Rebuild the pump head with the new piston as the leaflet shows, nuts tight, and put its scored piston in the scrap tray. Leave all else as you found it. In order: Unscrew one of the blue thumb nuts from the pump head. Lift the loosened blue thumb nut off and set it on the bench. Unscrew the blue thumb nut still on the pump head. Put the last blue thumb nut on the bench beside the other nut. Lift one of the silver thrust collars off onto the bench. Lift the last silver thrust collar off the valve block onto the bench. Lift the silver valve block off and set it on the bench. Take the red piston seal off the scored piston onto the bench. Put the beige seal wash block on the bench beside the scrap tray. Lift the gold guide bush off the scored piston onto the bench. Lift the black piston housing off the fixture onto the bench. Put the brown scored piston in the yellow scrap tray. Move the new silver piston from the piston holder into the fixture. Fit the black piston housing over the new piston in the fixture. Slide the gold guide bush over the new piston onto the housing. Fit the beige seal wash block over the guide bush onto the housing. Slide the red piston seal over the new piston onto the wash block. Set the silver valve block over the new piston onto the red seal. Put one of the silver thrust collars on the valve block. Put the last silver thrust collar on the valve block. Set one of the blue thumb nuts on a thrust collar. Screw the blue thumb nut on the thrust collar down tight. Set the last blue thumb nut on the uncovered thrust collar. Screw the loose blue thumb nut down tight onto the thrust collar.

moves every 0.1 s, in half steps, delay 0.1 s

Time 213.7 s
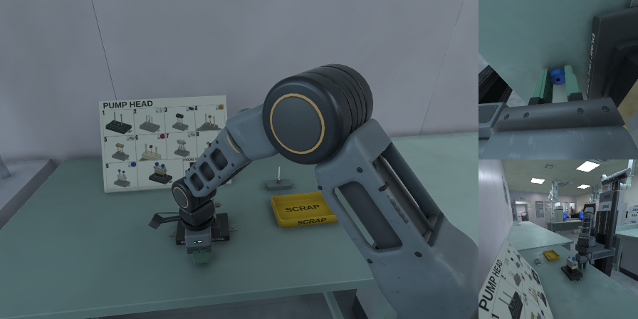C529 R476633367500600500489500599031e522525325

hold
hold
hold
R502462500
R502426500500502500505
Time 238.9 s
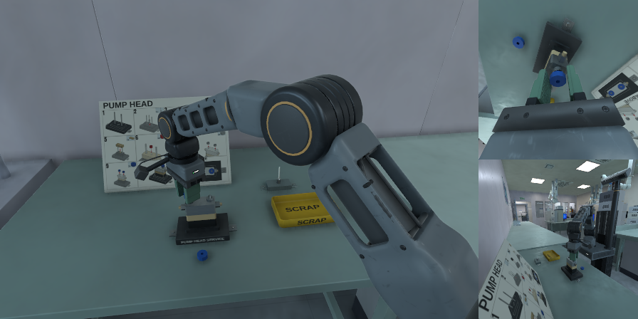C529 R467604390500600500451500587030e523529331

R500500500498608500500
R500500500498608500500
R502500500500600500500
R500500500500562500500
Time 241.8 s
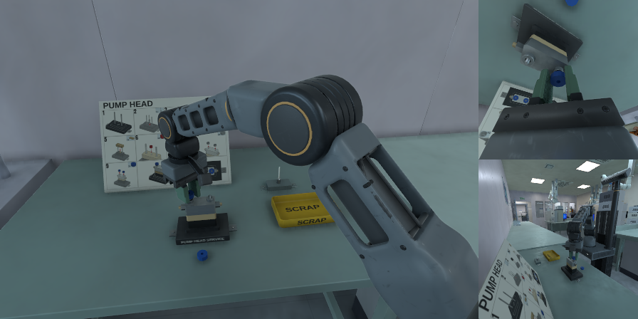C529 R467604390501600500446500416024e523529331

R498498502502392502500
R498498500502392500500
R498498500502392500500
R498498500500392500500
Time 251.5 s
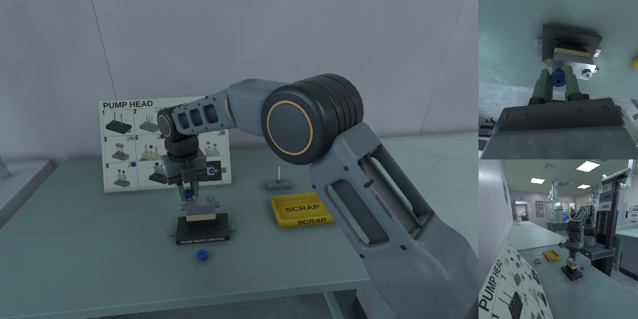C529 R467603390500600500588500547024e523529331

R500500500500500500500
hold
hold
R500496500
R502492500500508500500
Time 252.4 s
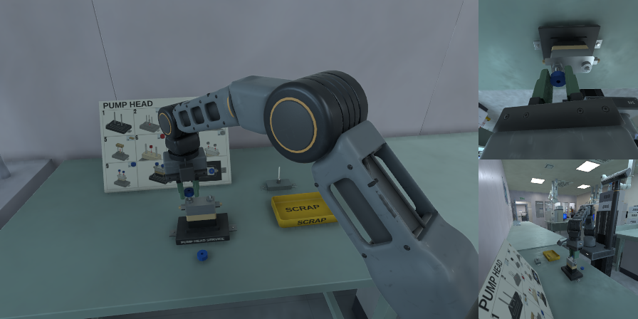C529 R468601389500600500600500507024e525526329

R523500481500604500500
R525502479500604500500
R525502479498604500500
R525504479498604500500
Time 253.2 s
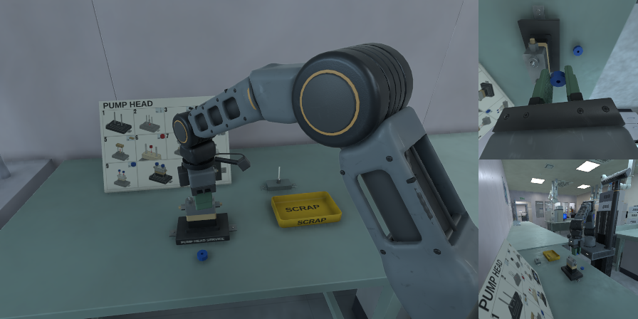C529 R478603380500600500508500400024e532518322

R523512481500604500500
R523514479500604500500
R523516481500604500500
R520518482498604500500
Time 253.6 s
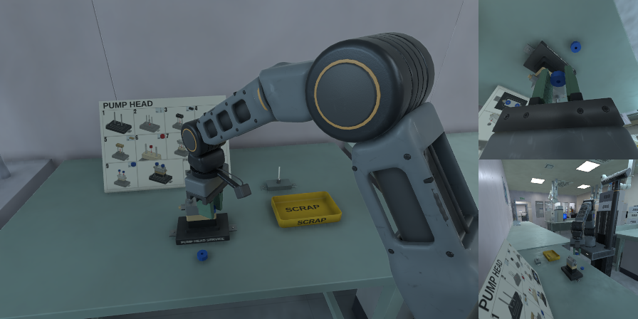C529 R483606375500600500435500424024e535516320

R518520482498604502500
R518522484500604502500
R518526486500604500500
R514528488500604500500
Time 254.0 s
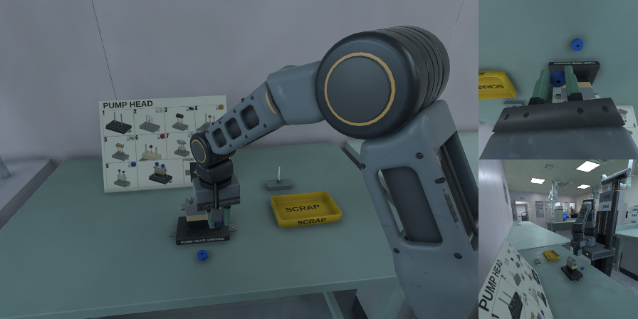C529 R487611372500600500400500491024e536515319

R511528489500606500500
R511528491498604500500
R509532493498604500500
R505534495500606500500
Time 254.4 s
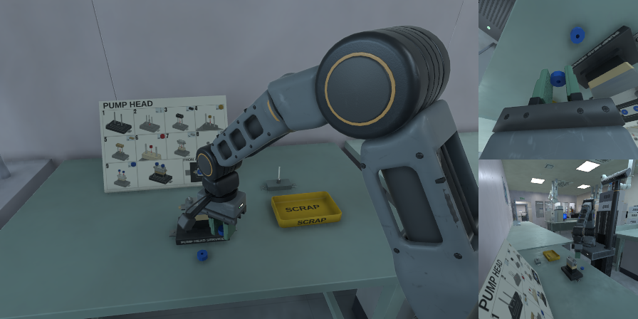C529 R490617370500600500423500564024e535515320

R502530496500606500500
R502530498500598500500
R502544500500560500500
R500552500500522500500
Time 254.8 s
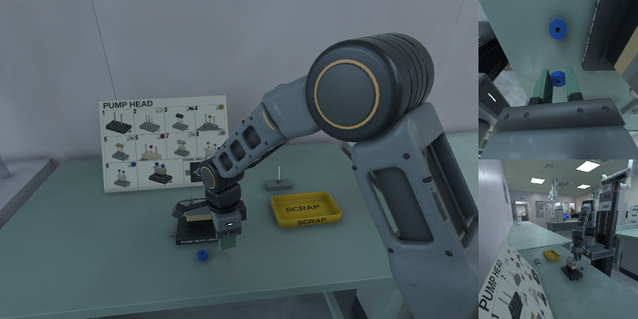C529 R491624369500600500485500599024e533518323

R500544500
R500526500
R500510500
hold
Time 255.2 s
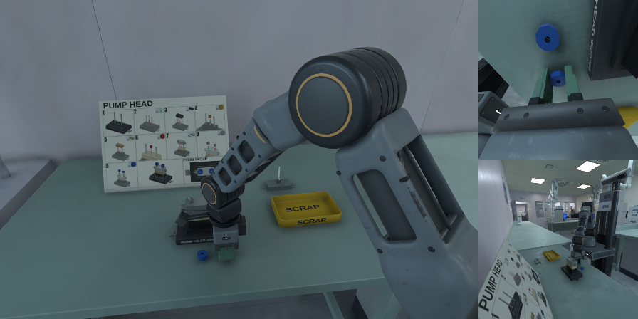C529 R491632369500600500489500599024e530521325

hold
R500500500500500500510
R500500500500500500507
hold
hold
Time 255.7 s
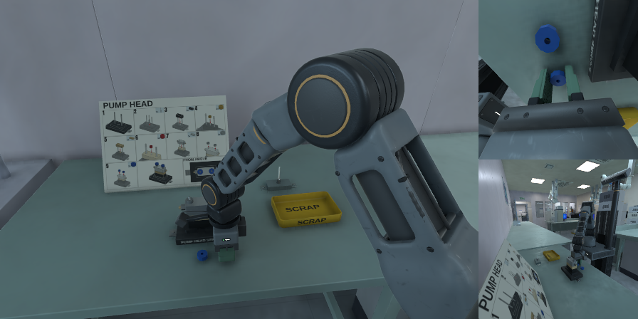C529 R491632369500600500489500599034e530521325

hold
hold
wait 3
R500484500
R500464500
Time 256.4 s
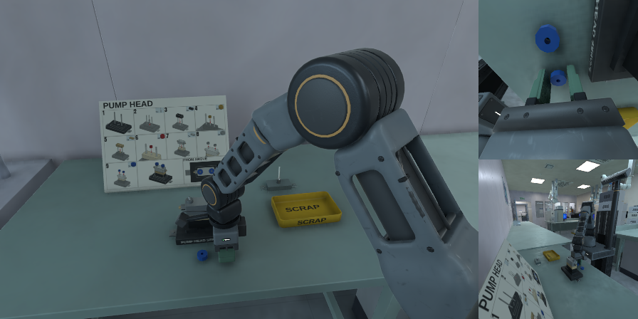C529 R491632369500600500489500599031e531520325

R500438504
R497420510
R489412523
R481412538500500500496
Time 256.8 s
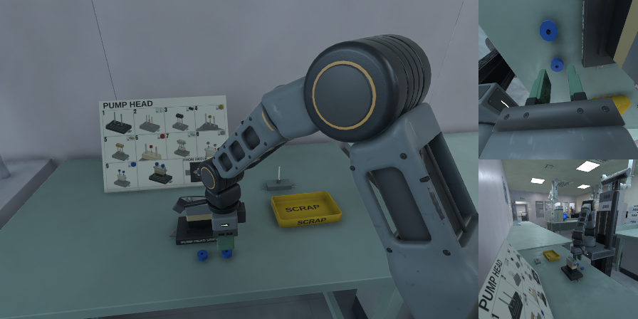C529 R490618370500600500489500599031e535515320

R473424557
R467442570
R464470578
R465494574
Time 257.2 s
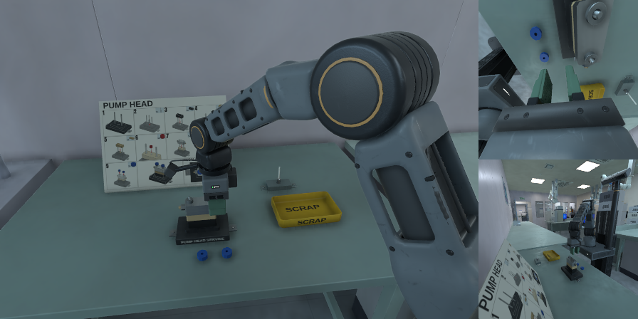C529 R484603383500600500489500599027e533519325

R478520548
R492538517
R500528502
hold
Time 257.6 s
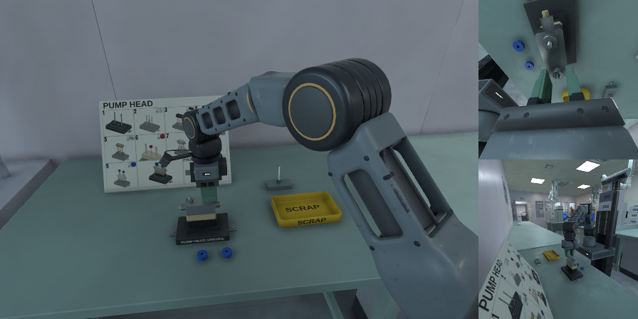C529 R480608392500600499489501599027e529525331

hold
R500500498500500500473
hold
hold
hold
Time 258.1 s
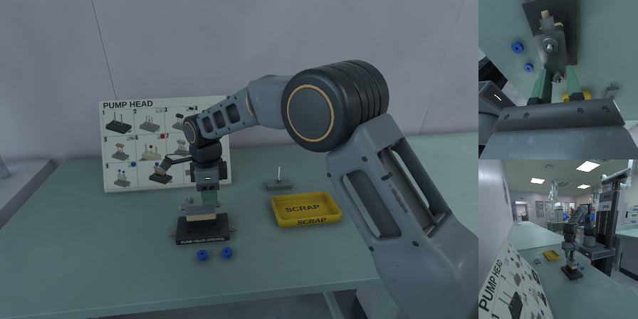C529 R480608392500600500489500599025e529525331

hold
hold
hold
hold
R500476500
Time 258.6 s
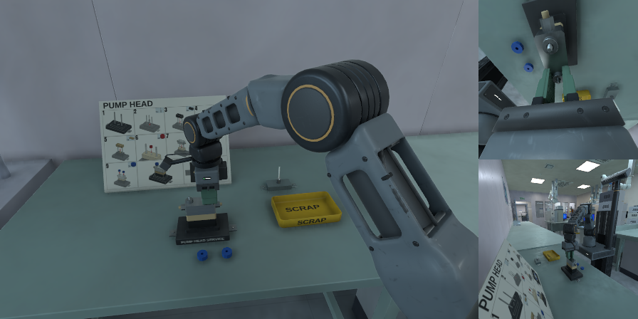C529 R480608391500600500489500599017e529525331

R497456496
R482464469
R463490443
R450514429
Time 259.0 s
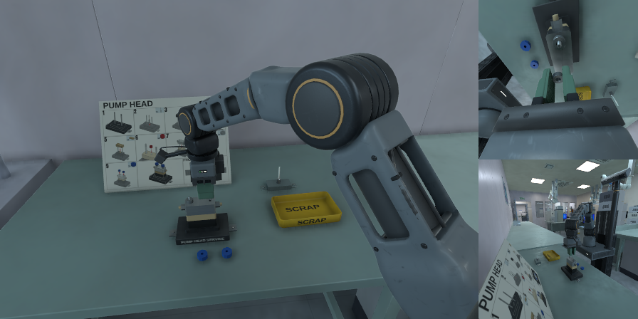C529 R476602385500600500489500599017e529522326

R449534427
R454552432
R461566441
R469580456
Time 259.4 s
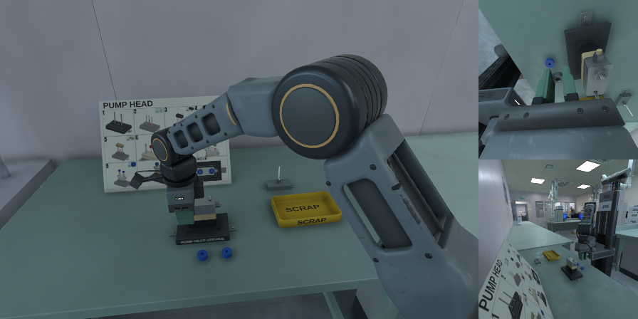C529 R466612371501600500489500599017e523523322

R478586469
R486582480
R495572489
R498550498
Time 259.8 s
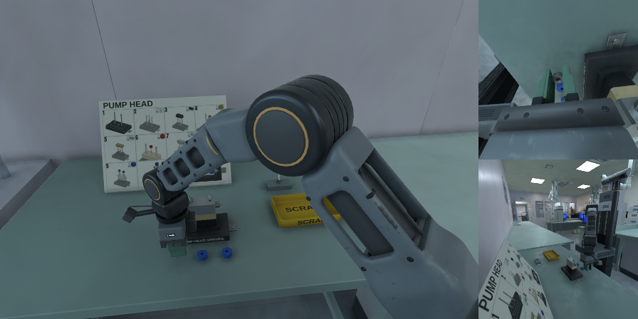C529 R462630366501600500489500599017e517529324

R500530500
R500512500
hold
hold
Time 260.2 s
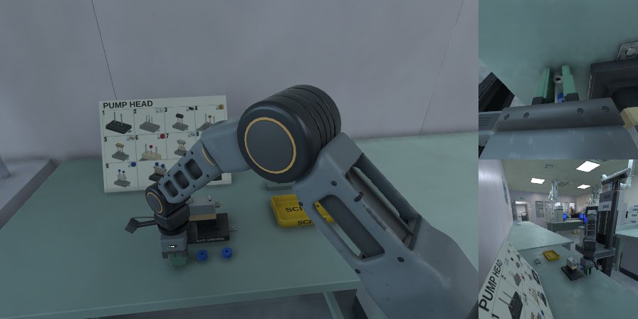C529 R462634366500600500489500599017e516531325

hold
R500502500
hold
hold
R500502500500500500510
R500502500500500500507
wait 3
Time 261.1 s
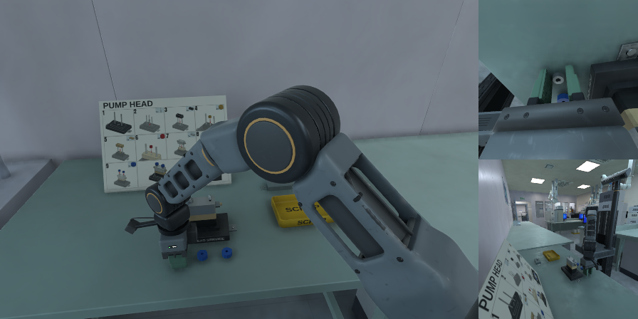C529 R462634366500600500489500599024e515531325

hold
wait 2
R500488500
R500470502500500500503
R501442504
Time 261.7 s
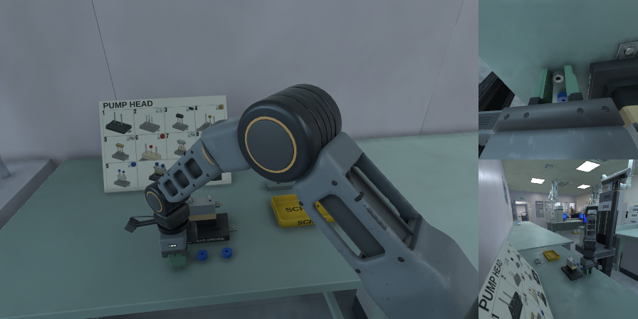C529 R462631366500600500489500599024e516530325

R503418510
R505406523
R509406539
R513416558
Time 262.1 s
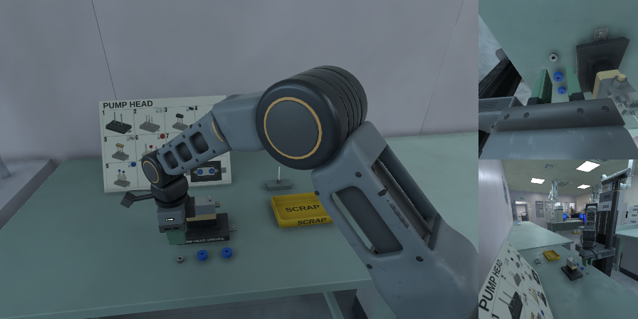C529 R463612371500600500489500599027e522524323

R515434574
R515462587500500500500
R516490585
R509518554
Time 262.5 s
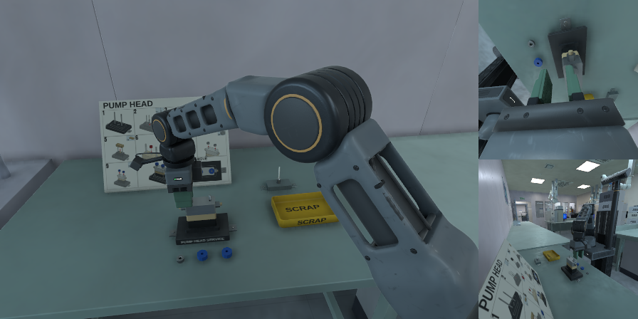C529 R466603388500600500489500599027e523528330

R504536519
R500528500
R500512498
hold
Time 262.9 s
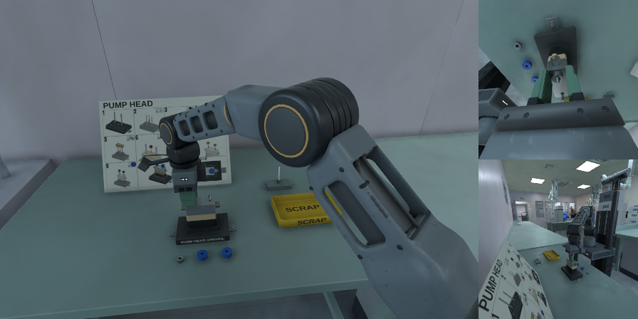C529 R467608390500600500489500599027e522530332

R500500500500500500473
hold
hold
hold
hold
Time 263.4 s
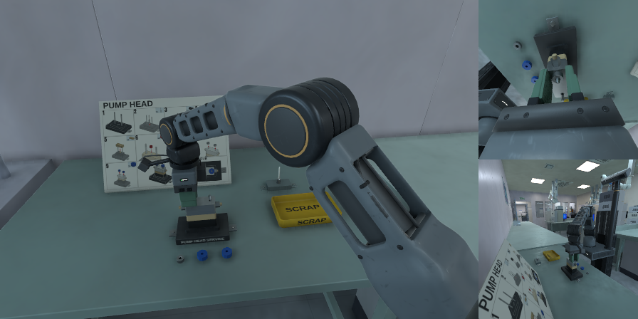C529 R467608390500600500489500599018e522530332

hold
hold
hold
R500476500
R497456496
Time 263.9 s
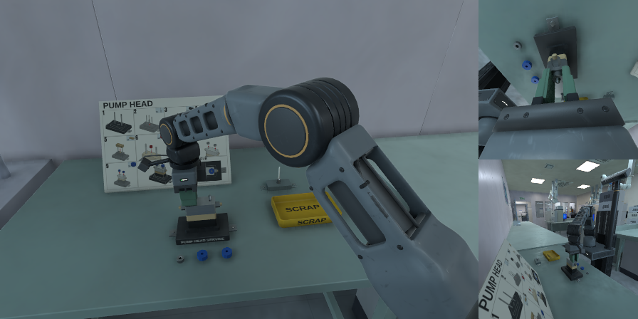C529 R467606390500600500489500599017e523530332

R479464473
R458492452
R447518441
R449538441
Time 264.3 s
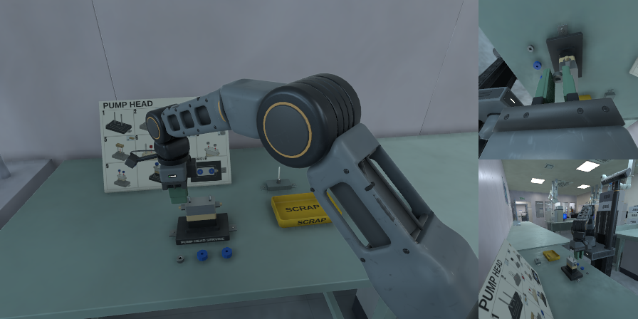C529 R459603382500600500489500599017e520529328

R456558448
R463570457
R472580468
R483584478
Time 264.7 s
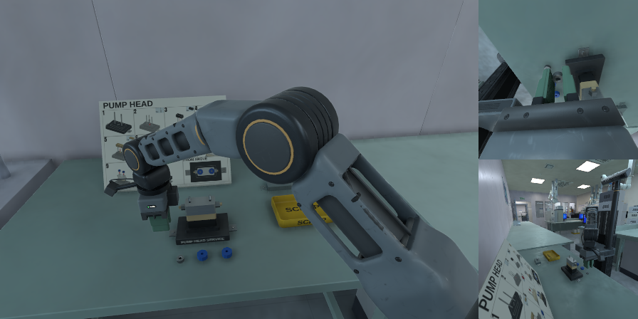C529 R451618372501600500489500599017e514533326

R490578487
R495566495
R498548500
R500528500
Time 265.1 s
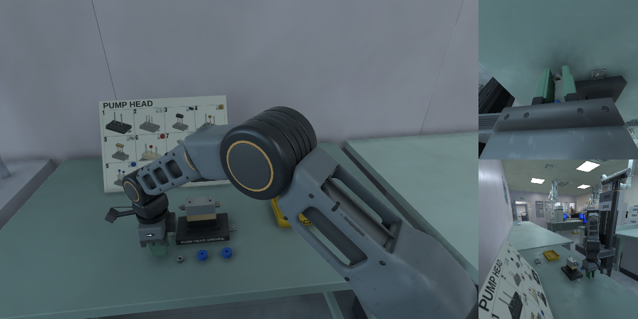C529 R450633371500600500489500599017e509540328

R502512500
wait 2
R502500500500500500510
R502500500500500500507
hold
R500500500
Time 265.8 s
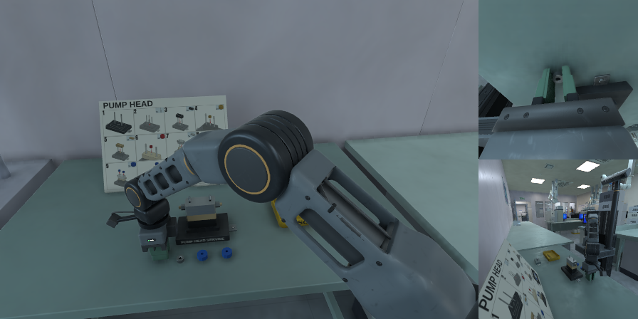C529 R450634370500600500489500599017e509540328

hold
hold
R500500500
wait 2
R500488500
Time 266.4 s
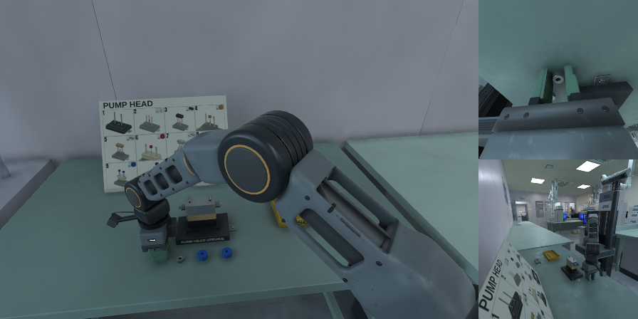C529 R450634370500600500489500599024e509540328

R500472500500500500521
R504446502
R507424507
R516412514
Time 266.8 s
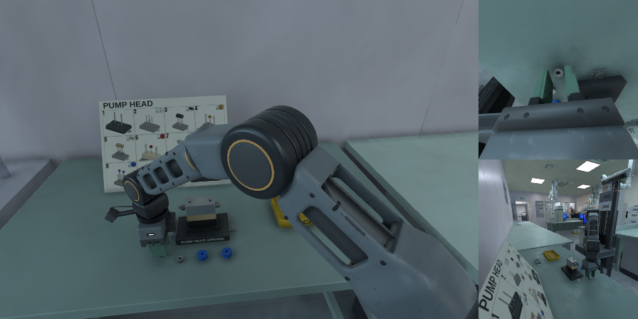C529 R450626371500600500489500599024e512535326

R528414522
R540422533
R549432542
R558446550
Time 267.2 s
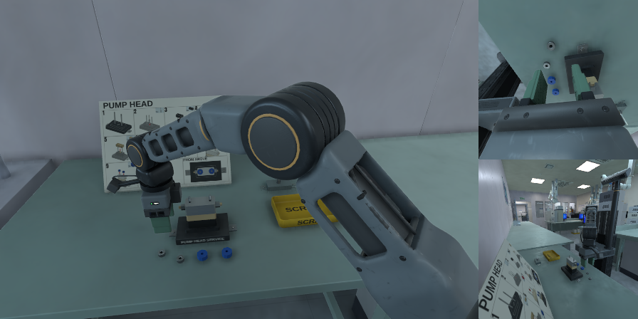C529 R457608377500600500489500599045e520528326

R566464555
R565488557
R558508552
R536534531
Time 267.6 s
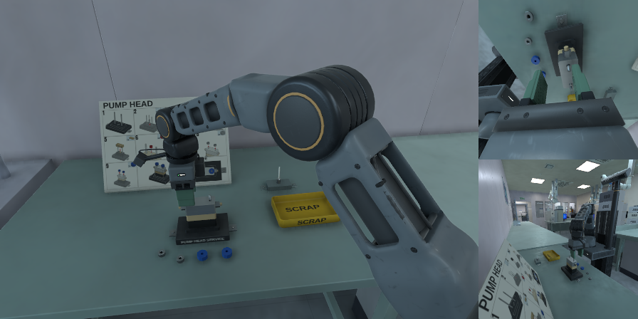C529 R470602388500600500489500599045e526526330

R513552512
R500554502
R498544500
R500522500
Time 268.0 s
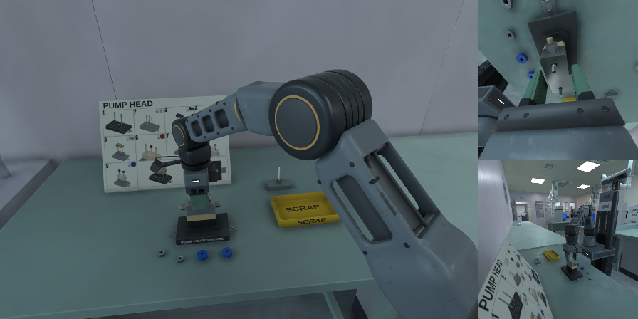C529 R473612391500600500489501599045e525529333

hold
R500500500
R500500500500500500460
R500500500500500500460
R500500500500500500460
hold
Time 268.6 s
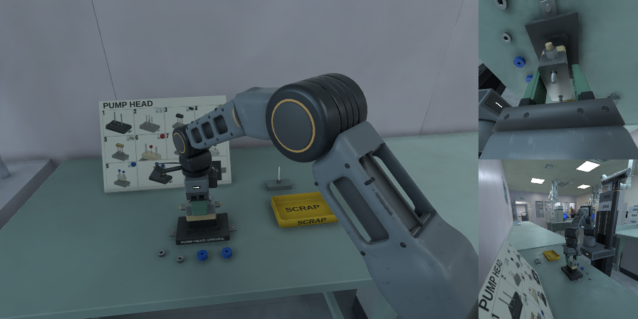C529 R473614391500600500489500599045e525529333

R500500500500500500460
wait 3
R500496500
R500492500
R500488500
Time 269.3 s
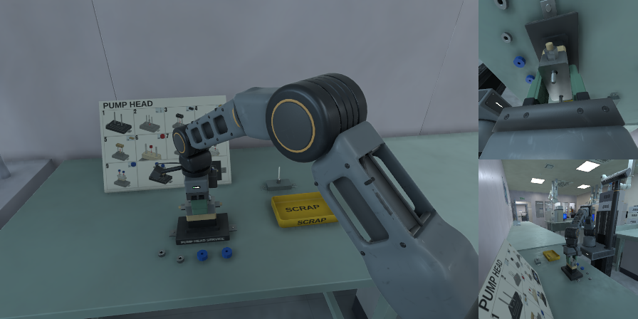C529 R473614391500600500489500599036e525529333

R500484500
R500484500
R500482500
R500472500
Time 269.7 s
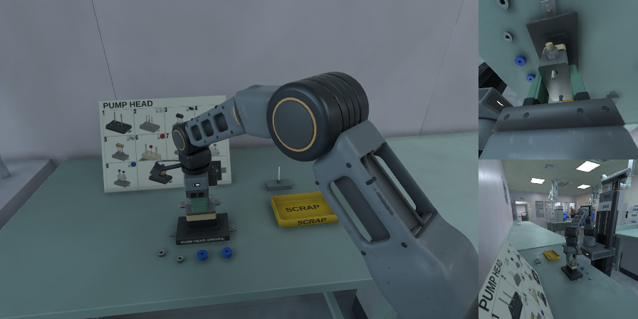C529 R473611391500600500489500599036e525528332

R500454500
R502442500
R497446496
R470462480
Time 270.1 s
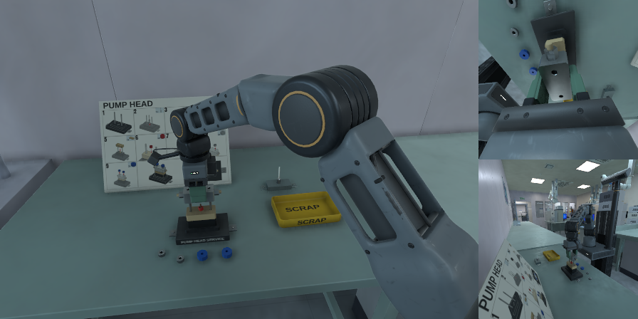C529 R473601391500600500489500599036e527526330

R440480462
R423498452
R420506450
R420512450
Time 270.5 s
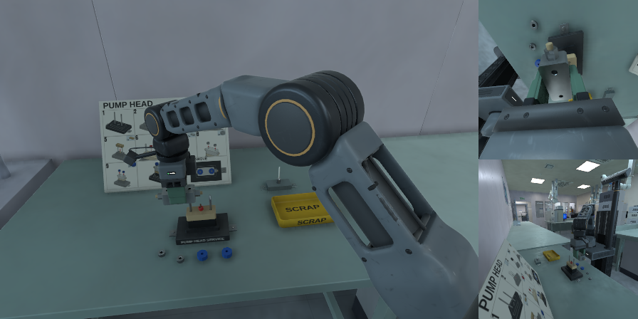C529 R458600382501600500489500599036e520529327

R420518450
R422526450
R423532452
R427542455
